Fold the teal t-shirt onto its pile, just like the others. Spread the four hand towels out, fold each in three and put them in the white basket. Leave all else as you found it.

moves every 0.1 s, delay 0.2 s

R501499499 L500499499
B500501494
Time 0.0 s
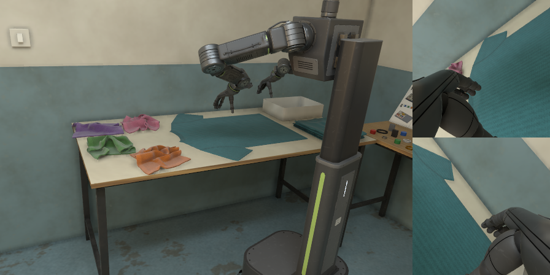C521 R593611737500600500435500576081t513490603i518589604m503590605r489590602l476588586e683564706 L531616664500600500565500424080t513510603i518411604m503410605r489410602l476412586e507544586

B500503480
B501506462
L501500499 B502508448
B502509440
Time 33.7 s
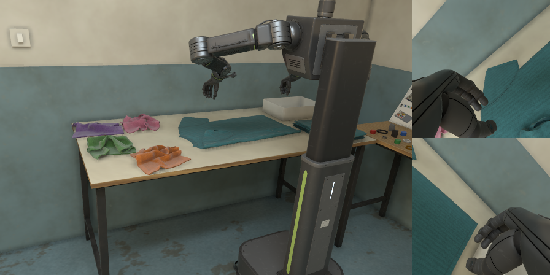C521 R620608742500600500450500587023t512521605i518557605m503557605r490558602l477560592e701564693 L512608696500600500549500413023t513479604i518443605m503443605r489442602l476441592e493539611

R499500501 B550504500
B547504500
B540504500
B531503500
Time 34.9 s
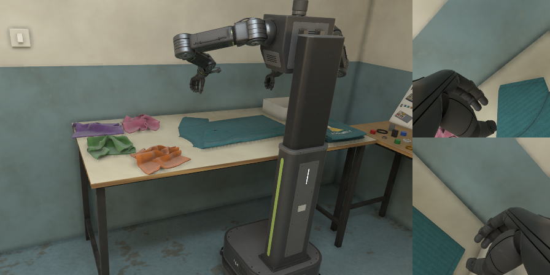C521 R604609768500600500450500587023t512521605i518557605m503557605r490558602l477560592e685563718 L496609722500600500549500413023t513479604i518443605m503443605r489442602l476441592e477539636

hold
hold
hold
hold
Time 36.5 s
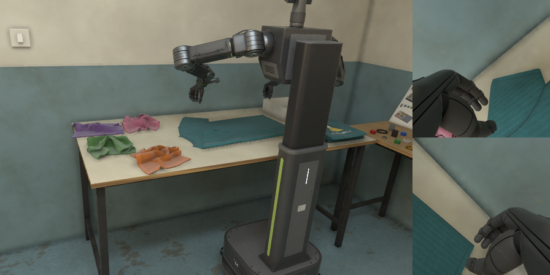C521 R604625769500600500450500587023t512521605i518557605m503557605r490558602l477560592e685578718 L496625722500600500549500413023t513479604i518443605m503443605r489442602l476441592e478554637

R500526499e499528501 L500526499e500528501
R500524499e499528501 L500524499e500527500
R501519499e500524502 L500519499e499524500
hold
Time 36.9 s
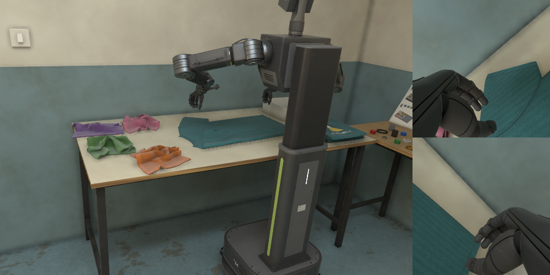C521 R604634769500600500450500587023t512521605i518557605m503557605r490558602l477560592e685587718 L496634722500600500549500413023t513479604i518443605m503443605r489442602l476441592e478563637

L501504499
hold
hold
R498502508 L494502512
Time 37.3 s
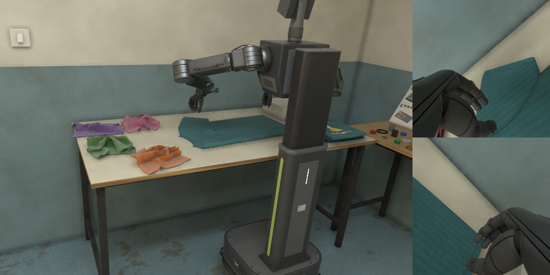C521 R604636769500600500450500587023t512521605i518557605m503557605r490558602l477560592e686591718 L496636722500600500549500413023t513479604i518443605m503443605r489442602l476441592e477567636

R496505517 L486504526
R494508528 L478508541
R493511534 L473511550
R493514534 L473513551e517508544
R493516531 L474515549e520509543
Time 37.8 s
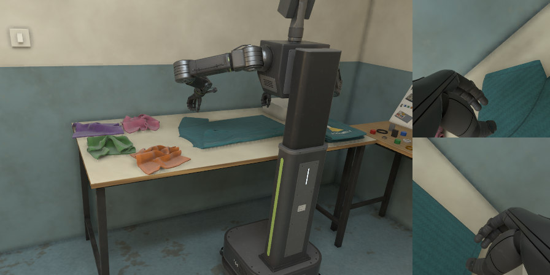C521 R603638774501600500450501587023t512521605i518557605m503557605r490558602l477560592e681592721 L491638731501600499549499413023t513479604i518443605m503443605r489442602l476441592e480569644

R494518525 L478517542e521509540
R495520520 L481519537e523510537
R496523515 L484522531
R497525512 L486524526
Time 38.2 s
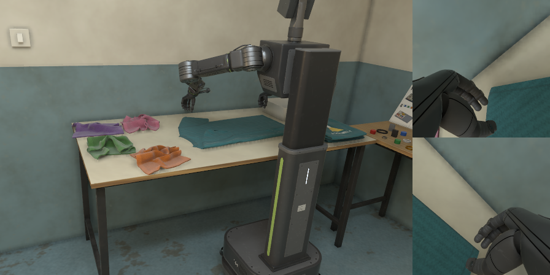C521 R600643785500600499450501587023t512521605i518557605m503557605r490558602l477560592e674594723 L483644746501600499549499413023t513479604i518443605m503443605r489442602l476441592e486571657

R498523508 L490523519
R499519504 L494519513
R499512501 L497512507
hold
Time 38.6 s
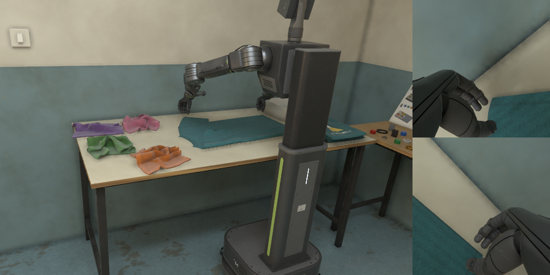C521 R599651789500600499450501587023t512521605i518557605m503557605r490558602l477560592e670597723 L478651755501600499549499413023t513479604i518443605m503443605r489442602l476441592e493576666

hold
hold
hold
R501505499 L502505499
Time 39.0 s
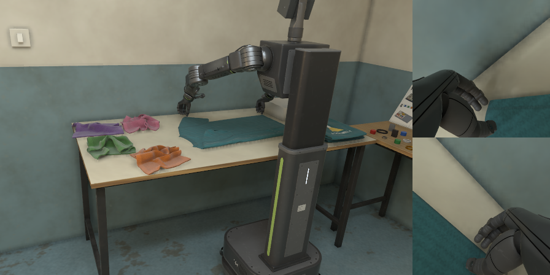C521 R599654789500600500450500587023t512521605i518557605m503557605r490558602l477560592e669597723 L478653756500600500549500413023t513479604i518443605m503443605r489442602l476441592e495577668

R502510498 L504511500
R502513498 L505514500
R502513498 L505513500
R501510499 L502509500
R501507499 L502507499
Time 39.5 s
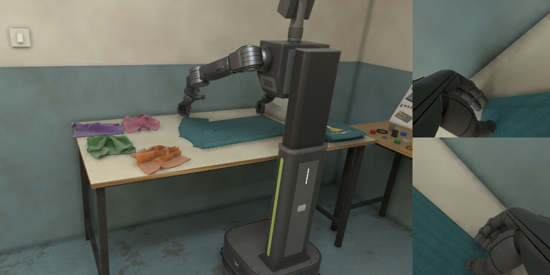C521 R599657789500600500450500587023t512521605i518557605m503557605r490558602l477560592e669598722 L479657757500600500549500413023t513479604i518443605m503443605r489442602l476441592e497579669

R500504499 L501504499
Li500499500
hold
Rt500499500
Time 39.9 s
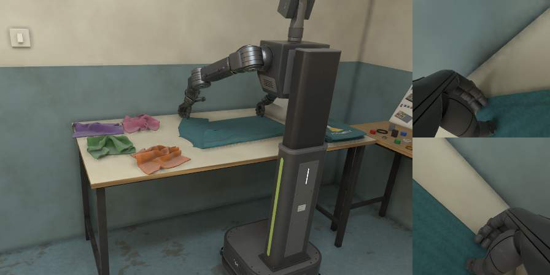C521 R599659789500600500450500587023t512522604i518557605m503557605r490558602l477560592e668599722 L479658757500600500549500413023t512479604i517443605m503443605r489442602l476441592e498580670

Ri500501500 Lm500499500
hold
Rt500505500i500495500m500495500r500495500l500495500 Lt500495500i500503500m500505500r500505500l500505500
Lm500504500
Ri500495500m500495500r500495500l500495500 Li500504500m500505500r500505500l501506500
Rt500505500i500495500m500495500r500495500l500494500 Lt500495500i500503500m500505500r500506500l501506500
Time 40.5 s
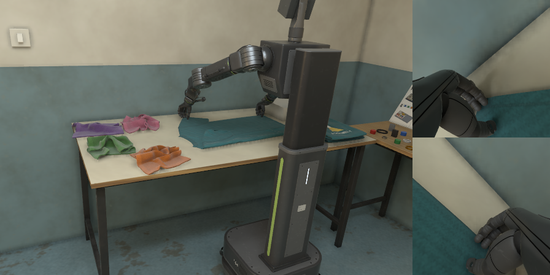C521 R599659789500600500450500587020t512523604i518555605m503555605r490555602l477557592e668599722 L479658757500600500549500413020t512477604i517444605m503445605r489444602l476443592e499580670

Ri500495500m500495500r500495500l500494500 Li500503500r500505500l500506500
Rt500505500i500495500m500495500r500495500l500494500 Lt501495500i500503500m500505500r500506500l500506500
Rt500505500i500495500m500495500r500495500l500494500 Lt501495500i500503500m500505500r500506500l500506500
Rt500505500i500495500m500495500r500495500l500494500 Lt501495500i500503501m500505500r500506500l500506500
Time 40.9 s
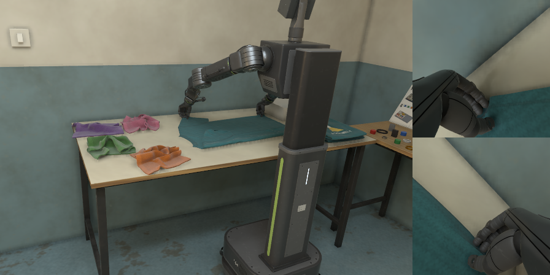C521 R599659789500600500450500587010t512527605i518549605m503549605r490549602l477550592e668599722 L479658757500600500549500413011t512473605i517448605m503450605r489451602l477450592e499580670

Rt501506500i500494500m500495500r500495500l500494500 Lt500494500i500503501m500505500r500506500l500506500
Rt501507500i500494499m500494500r500495500l501494500 Lt500494500i500504500m500505500r500506500l500505499
Rt501502499i500494498m500494499r500495500 Lt500494500i500506500m500505500
Rt501511497m501496498r500496500 Lt501493500i500506500m500505500r500503499
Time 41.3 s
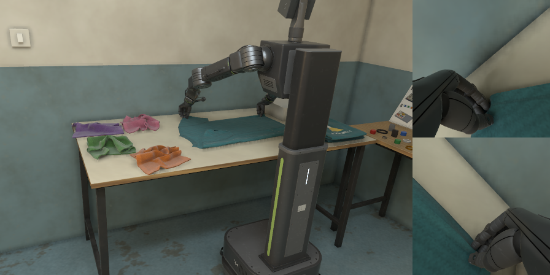C521 R599658789500600500450500587002t512529606i518544606m503544606r490543602l476543592e668599722 L479658757500600500549500413001t512468605i517452606m503456605r489458603l476458592e499580670

Rt502524491i498489495m501493496 Lt501492499i500507499m500504500
Rt504535483i497484492m501490494 Li500504498m500502499
Rt505537481i498481491m501489494 Lt502480493i499512495m501506497
Lt504469486i498518492m501508495
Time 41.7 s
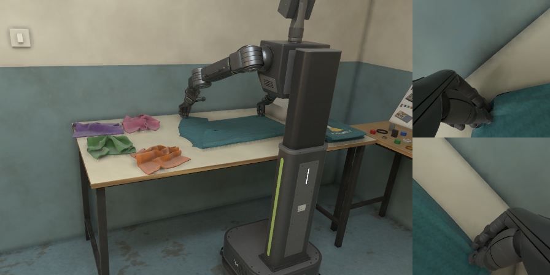C521 R599658789500600500450500587000t512530605i517543605m503543606r489539603l477540592e668599722 L479658757500600500549500413000t512466606i518455606m503460606r489462602l477460591e499580670

Rt505535481 Lt506462480i498523490m501510495
Rt505535481 Li497523489
hold
Lm500508495
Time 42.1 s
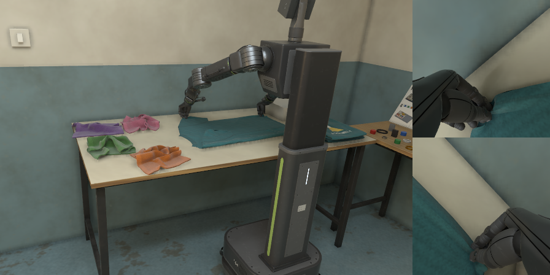C521 R599659789500600500450500587000t512532605i518542606m501541605r490539602l477540592e668599722 L479658757500600500549500413000t513461605i518457606m505463605r489462602l477460591e499580670

hold
hold
R501500499 L501499497
R501497498 L501494496t505471483
R502492497 L502489495
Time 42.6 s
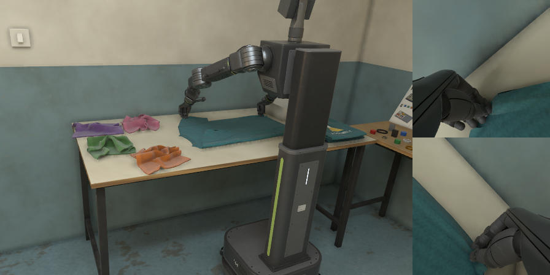C521 R599659789500600500450500587000t512532605i518543606m501541605r490539602l477540592e668599722 L479658757500600500549500413000t512457603i519458605m504463605r489462602l477460591e498580670

R503488496i498480490 L502483494
R503484495 L503479493
R503484495 L502478493
R502485496 L502481494
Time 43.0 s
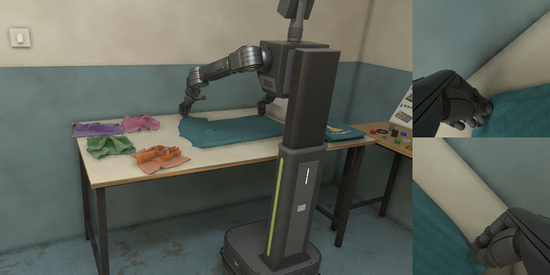C521 R600656788501600500450500587000t512533605i518543606m501541605r490539602l477540592e670598722 L479654756500600500549500413000t512456603i519458606m504464604r489462602l477460591e494577667

R502489497 L502486496
R501493498 L502491497
L501495498t501507502i499501500m500495501r500496500l500496500
hold
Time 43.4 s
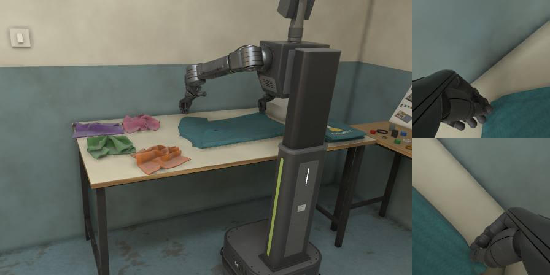C521 R600652787501600500450500587000t512533605i518543606m501541605r490539602l477540592e672597722 L480649754500600500549500413000t512456603i519458606m504464604r489462602l477460591e491575664

Lt500507501i499501500m499495501
Lt499505500
Li500503499
Lt499503500
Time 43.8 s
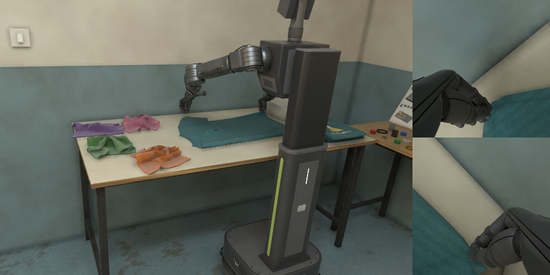C521 R600652787500600500450500587000t512533605i518543606m501541605r490539602l477540592e672597722 L480649754500600500549500413000t512460604i519455606m503462604r489458602l477456591e491575664

Lt499501500i500503500
hold
Lt499501500m499496502
Lt499500499i500503499
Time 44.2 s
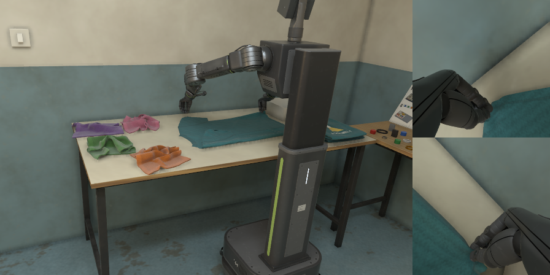C521 R600652787500600500450500587000t512533605i518543606m501541605r490539602l477540592e672597722 L480649754500600500549500413000t512461603i519456606m503462604r489458602l477456591e491575664

hold
L501500499t499506500i500498500m499492502r500495501l499496501
L501501499t499517502i501488502m499484503r500490501l499488502
L501503500t499526501i500480501m499476502r500482501l500481501
L501504500i499482500m500484500r501486500
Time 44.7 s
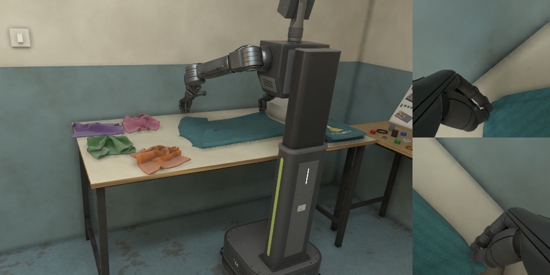C521 R600652787500600500450500587000t512533605i518543606m501541605r490539602l477540592e672597722 L480649754500600500549500413000t512466603i520453606m502455605r489453603l476452592e491575664

L502505500t500513500i499487499m501488499l501492499
L502505500t500505500i498495499r500493499l501494499
L502505500i499499499
L502505500t501500500e505501506
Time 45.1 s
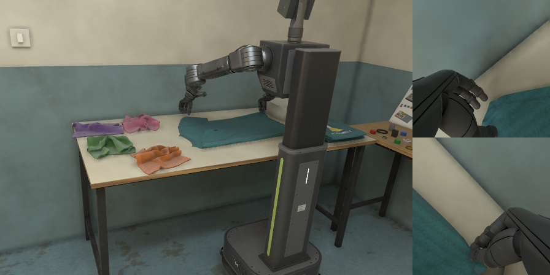C521 R600652787500600500450500587000t512533605i518543606m501541605r490539602l477540592e672597722 L480651755500600500549500413039t511487604i519434606m503436605r490439602l476436592e492576665

L502504500
L501503500t501499501i499501500
hold
hold
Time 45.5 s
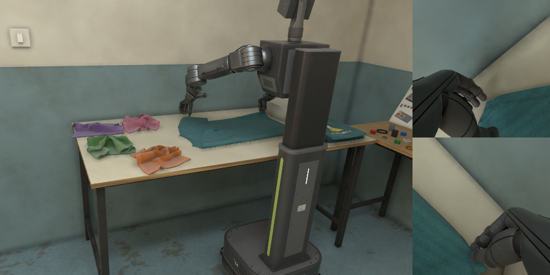C521 R600652787500600500450500587000t512533605i518543606m501541605r490539602l477540592e672597722 L481652755500600500549500413039t512487604i518435606m503435605r489435602l477433592e493576666

hold
L501505498
L501511498
L501515499
L501514499
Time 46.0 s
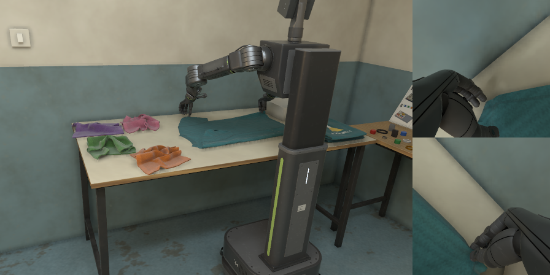C521 R600652787500600500450500587000t512533605i518543606m501541605r490539602l477540592e672597722 L480654755500600500549500413038t512486605i517436606m503435605r489435602l477433592e494577666

L500510499
L500507498
L501504499
hold
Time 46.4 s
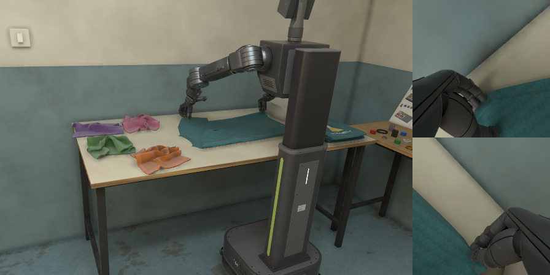C521 R600652787500600500450500587000t512533605i518543606m501541605r490539602l477540592e672597722 L481658755500600500549500413038t512486605i517436606m503435605r489435602l477433592e496579668

hold
Li501500499m501500500
Li501499499
hold
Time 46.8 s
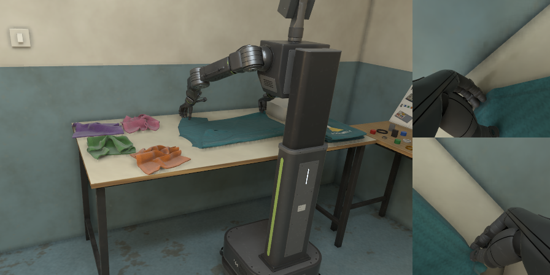C521 R600652787500600500450500587000t512533605i518543606m501541605r490539602l477540592e672597722 L481658755500600500549500413038t512486605i517436606m503435605r489435602l477433592e496580668

Li500499500
Lt500495500i500504501m500504501r500505500l500505500
Lm500504500
Lt500495500m500505500r500505500
Lt500495500i500505500m500505500r500505500l500505500
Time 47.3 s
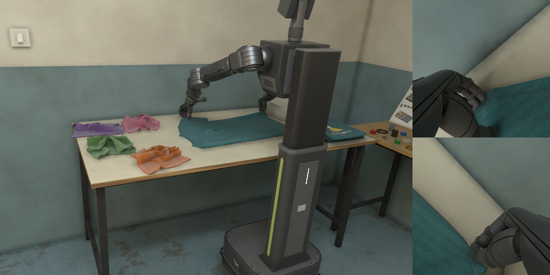C521 R600652787500600500450500587000t512533605i518543606m501541605r490539602l477540592e672597722 L481658755500600500549500413035t512485605i518437605m504437605r489438602l477436592e496579668

Lt500495500i500506500m500505500r500505500l500505500
Lt501495500i500506500m500505500r500505500l500505500
Lt501494500i500506500m500505500r500505500l500505500
Lt500494500i500506500m500505500r500505500l500505500
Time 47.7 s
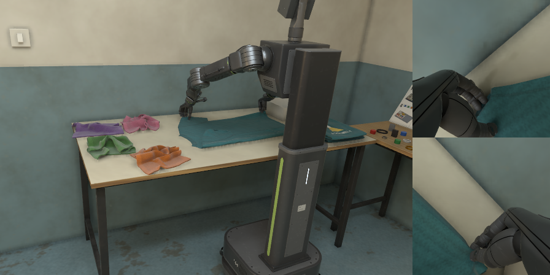C521 R600652787500600500450500587000t512533605i518543606m501541605r490539602l477540592e672597722 L481658755500600500549500413025t512480605i518442606m504443605r489444602l477442592e496579668

Lt500494500i500506500m500505500r500505500l500506500
Lt500493500i500506500m500505500r500505500l500506500
Lt500493500i500506500m499505500r500505500l500506500
Lt500492499i500506500m499505500r500505500l500506500
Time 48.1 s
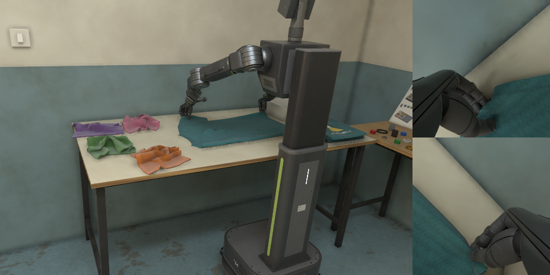C521 R601652787500600500450500587000t512533605i518543606m501541605r490539602l477540592e672597722 L481658755500600500549500413014t512476605i518449606m504449605r489450602l476448592e496579668

Lt500492499i500507500m500505500r500505500l500506500
Lt500492499i500507499m500505500r500505500l501506500
Lt500492499i500507498m500506499r500505500l501505500
Lt500497499m500506499r500505500
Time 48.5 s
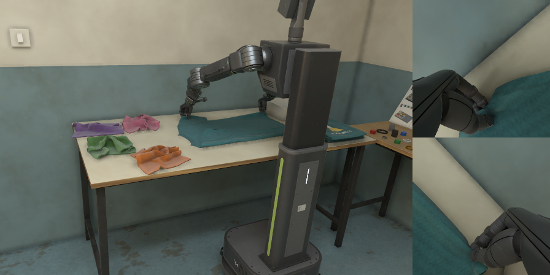C521 R600652787500600500450500587000t512533605i518543606m501541605r490539602l477540592e672597722 L481658755500600500549500413002t512470605i518455606m503455606r489456602l476456592e496579668

Lt501491498i499505499m500503499
L500503497t501484495i498508497m501504498
Lt502477492i498511496m501505497
Lt503475490i498512495m501506497
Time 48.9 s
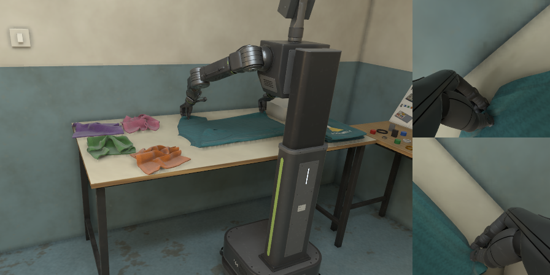C521 R600652787500600500450500587000t512533605i518543606m501541605r490539602l477540592e672597722 L481658755500600500549500413001t512470606i518457606m503458606r489461602l477460592e496579668

hold
hold
hold
hold
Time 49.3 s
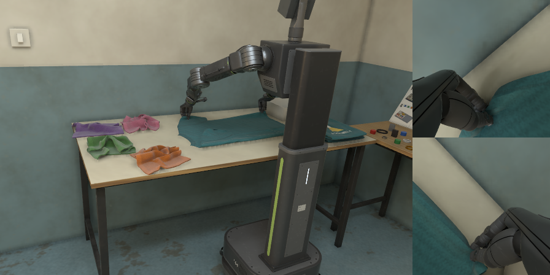C521 R601652787500600500450500587000t512533605i518543606m501541605r490539602l477540592e672597722 L481658755500600500549500413000t511469606i514456606m503457606r489462602l477460592e496579668

hold
L499497497
L499491496
L500486496
L501482496
L501480496
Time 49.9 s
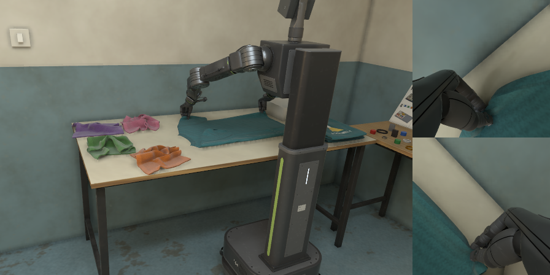C521 R600652787500600500450500587000t512533605i518543606m501541605r490539602l477540592e672597722 L481657755500600500549500413000t511469606i514456606m503457606r489462602l477460592e495578667

R501499499 L501481496
L501486497
hold
hold
